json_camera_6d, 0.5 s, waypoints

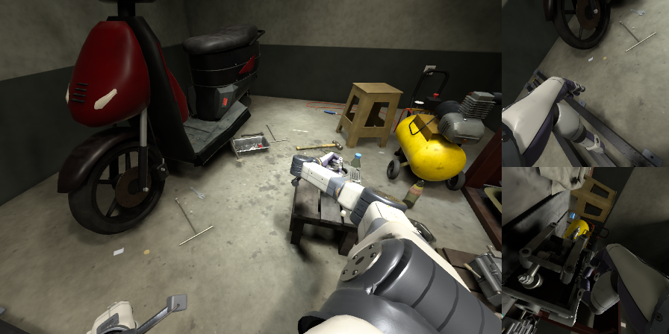R 384 23 873, 91 41 2, 25 -60 76, 0, tips 17 36 106, 19 56 108, 7 45 65, -10 42 57, -22 41 52. L -238 352 436, 0 81 59, 69 43 -58, 96, tips 15 12 123, 21 -106 124, 4 -106 125, -13 -107 122, -28 -104 102. Base. Camera 888, 0 -81 -59
{"right": {"position": [0.384, 0.023, 0.873], "rotation": [-0.320, 0.692, 0.647, 0.250, -0.597, 0.763], "gripper": 0.000, "thumb": [0.017, 0.036, 0.106], "index": [0.019, 0.056, 0.108], "middle": [0.007, 0.045, 0.065], "ring": [-0.010, 0.042, 0.057], "little": [-0.022, 0.041, 0.052]}, "left": {"position": [-0.238, 0.352, 0.436], "rotation": [0.720, -0.410, 0.560, 0.694, 0.425, -0.580], "gripper": 0.096, "thumb": [0.015, 0.012, 0.123], "index": [0.021, -0.106, 0.124], "middle": [0.004, -0.106, 0.125], "ring": [-0.013, -0.107, 0.122], "little": [-0.028, -0.104, 0.102]}, "base": [0.000, 0.000, 0.000]}

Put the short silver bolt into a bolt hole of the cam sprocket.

{"right": {"position": [0.381, 0.022, 0.874], "rotation": [-0.149, 0.776, 0.613, 0.158, -0.593, 0.789], "gripper": 0.000, "thumb": [0.018, 0.040, 0.104], "index": [0.019, 0.052, 0.106], "middle": [0.007, 0.045, 0.065], "ring": [-0.010, 0.042, 0.058], "little": [-0.021, 0.040, 0.053]}, "left": {"position": [-0.238, 0.352, 0.436], "rotation": [0.720, -0.410, 0.560, 0.694, 0.426, -0.580], "gripper": 0.096, "thumb": [0.015, 0.012, 0.123], "index": [0.021, -0.106, 0.124], "middle": [0.004, -0.106, 0.125], "ring": [-0.013, -0.107, 0.122], "little": [-0.028, -0.104, 0.102]}, "base": [0.000, 0.000, 0.000]}
